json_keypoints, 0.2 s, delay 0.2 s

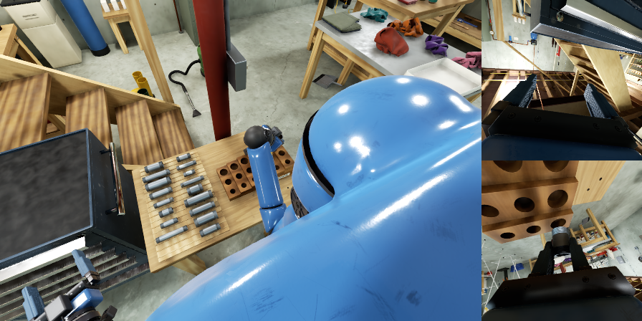R 380 -514 969, 11 -71 -69, 98 -5 20, 32. L 398 244 1079, 99 9 -5, -9 100 0, 94. Base. Head -42 56. Camera 83 -47 1611, 41 -37 -83, -67 -75 0
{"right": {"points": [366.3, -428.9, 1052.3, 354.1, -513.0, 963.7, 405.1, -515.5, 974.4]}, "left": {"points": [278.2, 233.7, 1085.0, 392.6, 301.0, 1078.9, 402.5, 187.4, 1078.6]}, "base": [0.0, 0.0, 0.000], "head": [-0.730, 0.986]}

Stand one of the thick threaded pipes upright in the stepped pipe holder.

{"right": {"points": [368.0, -435.1, 1045.7, 362.1, -518.4, 956.9, 403.0, -520.2, 965.9]}, "left": {"points": [278.0, 233.9, 1085.0, 392.5, 301.2, 1078.9, 402.4, 187.6, 1078.6]}, "base": [0.1, -0.2, 0.000]}
